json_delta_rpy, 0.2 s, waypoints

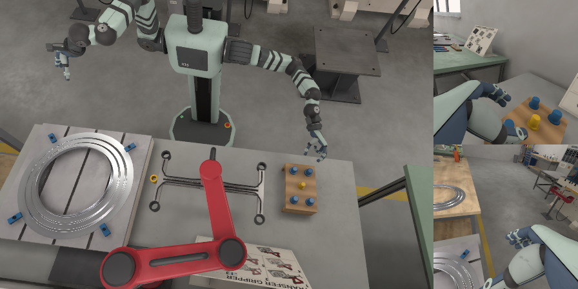R 439 -397 480, 51 -26 -82, -64 -75 -16, 81, tips 13 -10 103, 18 89 104, 3 90 105, -11 90 102. L 438 612 188, 80 -29 -53, -33 -94 1, 48, tips 13 -9 105, 20 -69 105, 5 -70 105, -8 -34 56. Base. Camera 977 260 1201, -45 -6 -89, -19 98 3

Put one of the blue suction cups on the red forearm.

{"right": {"position": {"x": 0.2, "y": 0.3, "z": 0.0}}, "left": {"position": {"x": -9.2, "y": 30.5, "z": -30.4}, "rotation": {"roll": 1.1, "pitch": 1.7, "yaw": 3.2}, "thumb": {"thumb_x": 0.1, "thumb_y": 0.2, "thumb_z": 0.0}, "index": {"index_x": 0.0, "index_y": 0.2, "index_z": 0.0}, "middle": {"middle_x": 0.0, "middle_y": -0.2, "middle_z": -0.1}, "ring": {"ring_x": 0.0, "ring_y": 0.0, "ring_z": 0.3}}, "base": {"forward": -0.1, "left": -0.1, "turn_left": 0.0}}
